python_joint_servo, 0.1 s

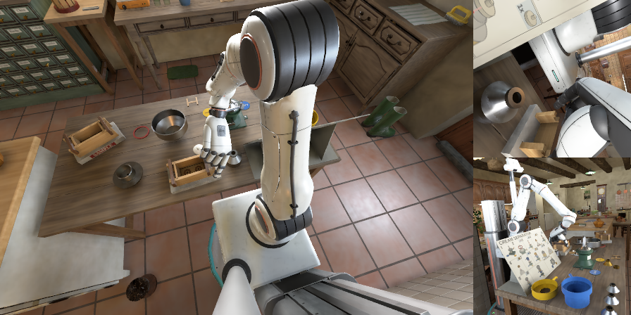R joints -7 17 121 -125 -98 12, 362 148 85, -3 47 -88, -100 -6 1, 84, tips 21 -6 176, 21 139 178, 9 62 105, -14 57 94, -30 55 84. Torso joints 451. Base. Camera 3 139 739, 46 -13 -88, -27 -96 0
arm.servo_j([-0.120, 0.305, 2.113, -2.187, -1.716, 0.204])
arm.gripper.move(0.084)
arm.move_thumb(0.021, -0.006, 0.176)
arm.move_index(0.021, 0.139, 0.178)
arm.move_middle(0.009, 0.062, 0.105)
arm.move_ring(-0.014, 0.057, 0.094)
arm.move_little(-0.030, 0.055, 0.084)
torso.move(0.451)
base.move(0.000, 0.000, 0.000)

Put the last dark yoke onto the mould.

arm.servo_j([-0.168, 0.291, 2.106, -2.154, -1.723, 0.246])
arm.move_thumb(0.021, -0.005, 0.176)
arm.move_ring(-0.014, 0.057, 0.093)
